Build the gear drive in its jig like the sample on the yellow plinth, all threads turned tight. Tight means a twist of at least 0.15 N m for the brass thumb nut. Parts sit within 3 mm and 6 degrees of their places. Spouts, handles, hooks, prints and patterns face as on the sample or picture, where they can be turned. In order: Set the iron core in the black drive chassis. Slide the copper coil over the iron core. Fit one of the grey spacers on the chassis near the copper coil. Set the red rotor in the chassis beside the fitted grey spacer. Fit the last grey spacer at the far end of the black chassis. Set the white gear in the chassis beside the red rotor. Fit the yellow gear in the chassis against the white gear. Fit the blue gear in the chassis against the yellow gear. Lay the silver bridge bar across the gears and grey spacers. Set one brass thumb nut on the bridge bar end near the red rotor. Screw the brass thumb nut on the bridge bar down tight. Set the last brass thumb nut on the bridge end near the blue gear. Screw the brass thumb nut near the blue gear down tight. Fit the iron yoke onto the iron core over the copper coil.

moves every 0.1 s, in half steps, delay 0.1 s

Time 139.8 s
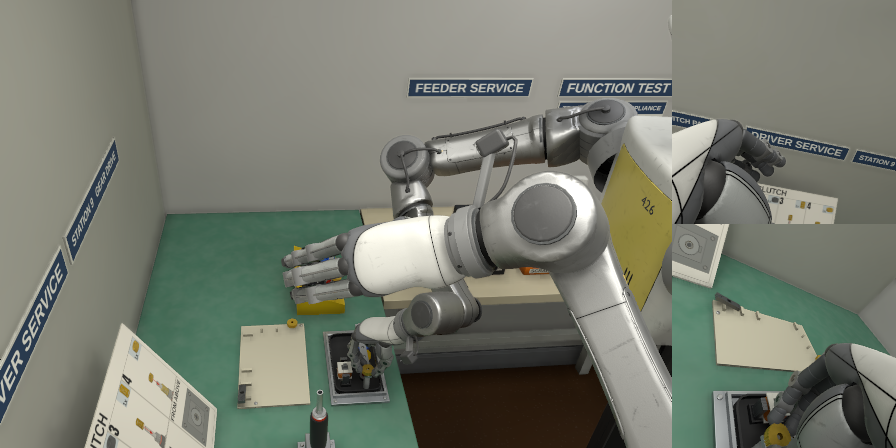C534 R522726448497600502420497560017t516533634i526566635m506567635r489547560e543644513 L503596372468567567591503541103t509510633i525388635m507387635r489387631e583618291

Ri500502500m500501500
Rt500500499m500502500
Rt500497500i500504500m500504500
Rt499495500i500505500m500506500r500498504
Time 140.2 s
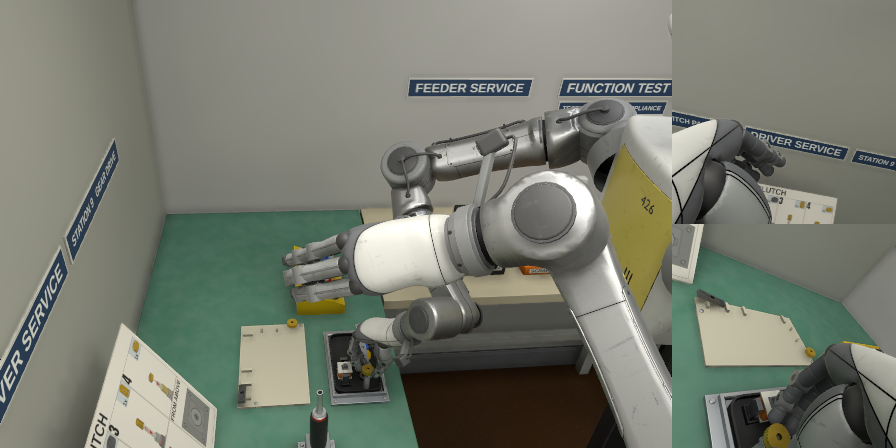C534 R522726448497600502422496563020t515532634i526568635m506569635r489547560e543644513 L503596372468567567591503541103t509510633i525388635m507387635r489387631e583618291

R501500502t499495500i500505500r500497507
Rt500498500r500497507
R501496502500492500500r500499506
R503486500500470500500r500500504
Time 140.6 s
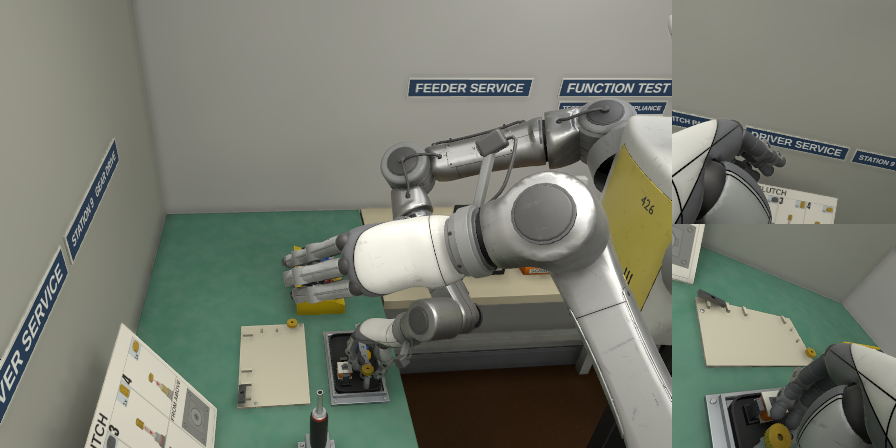C534 R522726448497600503421496561030t515527634i526573635m507574635r489544568e543644513 L503596372468567567591503541103t509510633i525388635m507387635r489387631e583618291

R504480502500444500500r500500503e490448535
R503484503499414498500e491428555
R501490504499392498500e500424571
R502494506499382498500e509426579
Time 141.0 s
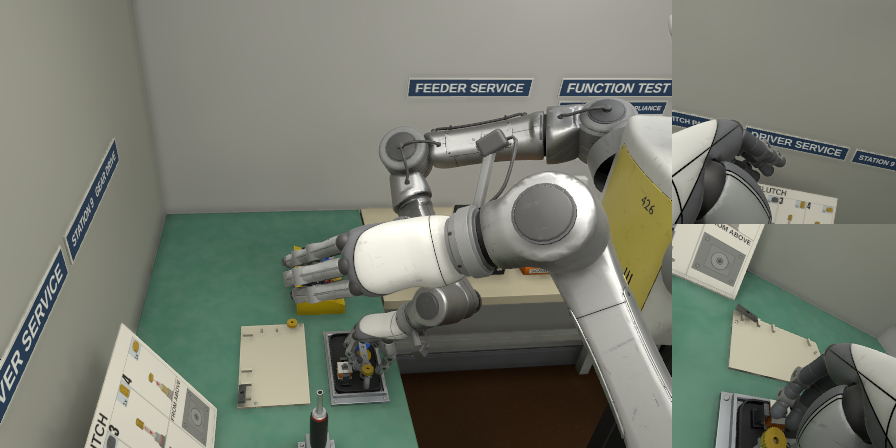C534 R522723448497600501402497520030t515528634i526574635m506574635r489544571e541632523 L503596372468567567591503541103t509510633i525388635m507387635r489387631e583618291

R502496506497378500500e515428576
R502498506497378500500
R502498506499378498500e517452551
R501498504499380498500
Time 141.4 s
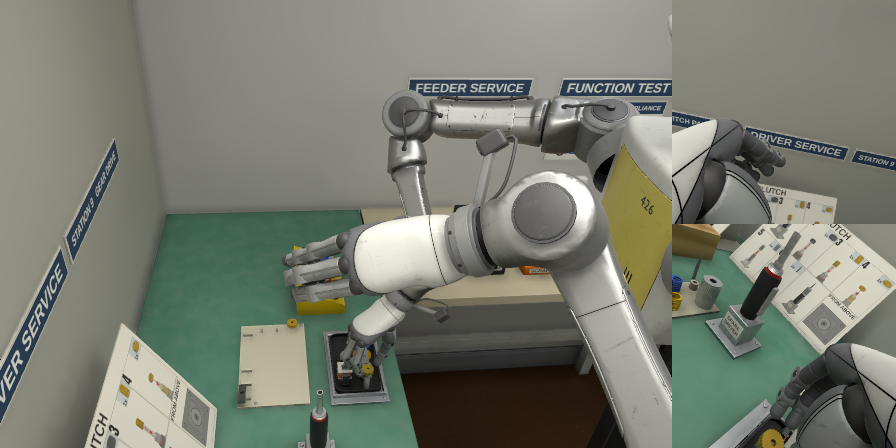C534 R522723448497600499421497438030t515528634i526574635m506574635r489544571e544619535 L503596372468567567591503541103t509510633i525388635m507387635r489387631e583618291

R500498506497380497500
R500498506497380497500
R498498507499380498500
R498498504499380498500
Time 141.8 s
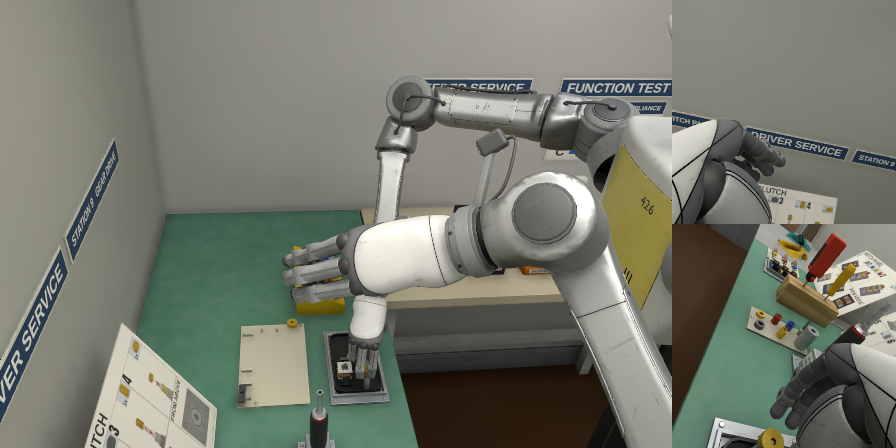C534 R522723449499600497507497400030t515528634i526574635m506574635r489544571e544618535 L503596372468567567591503541103t509510633i525388635m507387635r489387631e583618291

R497496500500380497500
R499496498500380497500
R499496498502380499500
R500500497502380499500
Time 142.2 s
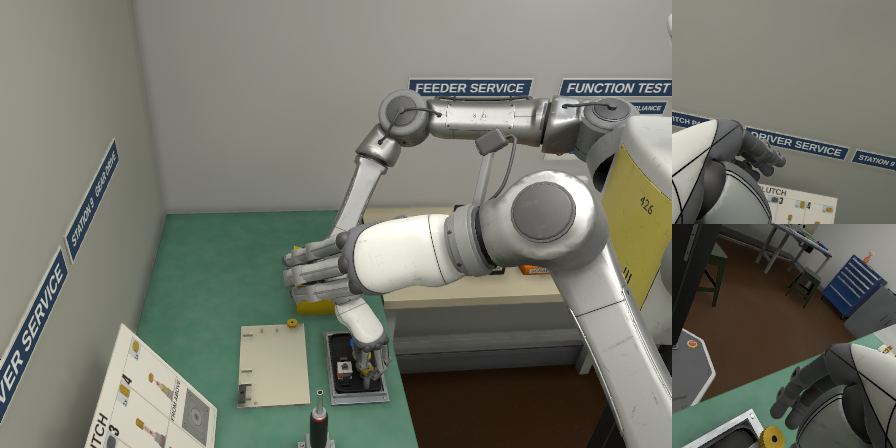C534 R522723449502600497573496432030t515528634i526574635m506574635r489544571e538621517 L503596372468567567591503541103t509510633i525388635m507387635r489387631e583618291

R500502497502390499500
R502510499503422500500
R500512500503456500500t500501500i500498500m500498500
R501508502t501505500i500495500m500494500
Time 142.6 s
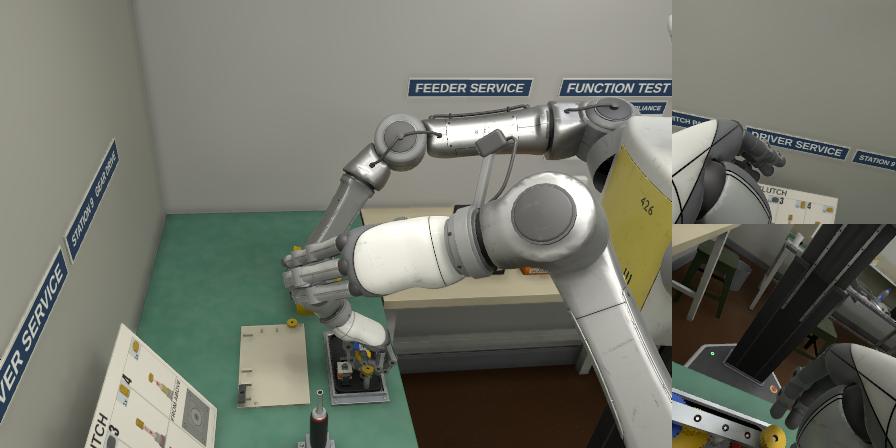C534 R522725448503600499600497492030t515528634i526574635m506574635r489544571e535624499 L503596372468567567591503541103t509510633i525388635m507387635r489387631e583618291

R504502502t501508500i500492500m500495500
Rt500503500i499496500m500495500
Rt500503500i499495500m500495500
Ri499499499m500499499
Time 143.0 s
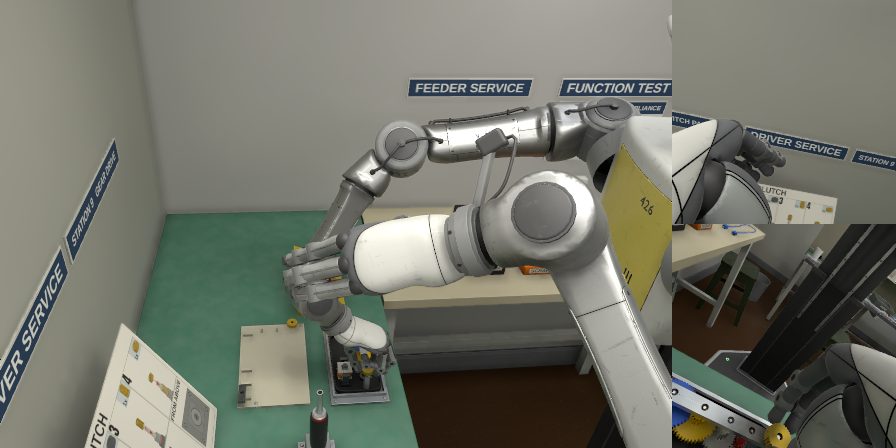C534 R522726448504600500600496496019t516532634i526567635m506568635r489544571e535624498 L503596372468567567591503541103t509510633i525388635m507387635r489387631e583618291

Rt501508498i499496499m500497498r500500498
Rt501514496i499494498m500495497r500500497
Rt501514496r500500497
Rt501514496i499492498m500493498r500500497
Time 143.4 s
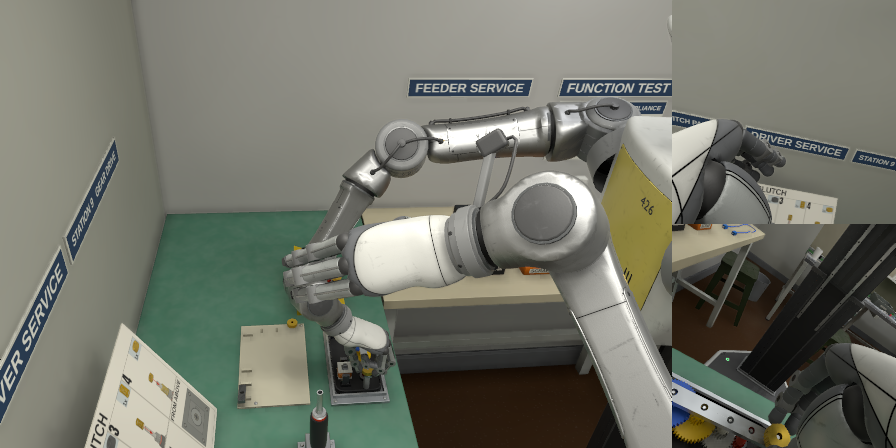C534 R522726448504600500600496496016t516535634i525567635m507567635r489544569e535624498 L503596372468567567591503541103t509510633i525388635m507387635r489387631e583618291

R501498502500506500500t501513496r500500497
R503498503500524500500t501513496r500500497
R503500503500550500500t500513496r500501497
R503500503498578501500t500513496r500501497
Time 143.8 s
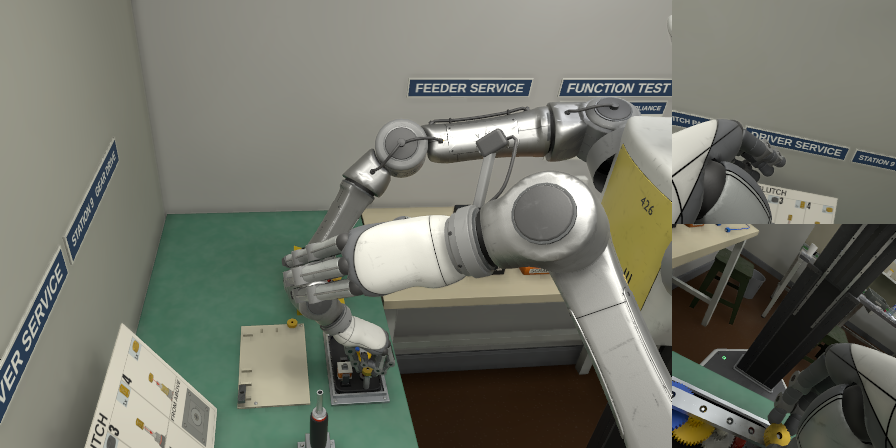C534 R522726448504600500599496484015t516535634i526566635m507567635r489544565e536625503 L503596372468567567591503541103t509510633i525388635m507387635r489387631e583618291

R502500506498598501500t500513496r500501497
R502500506498608501500t500513496r500501497
R502500506498610501500t500513496
R503500503498610501500t500513496r500501499e532492596
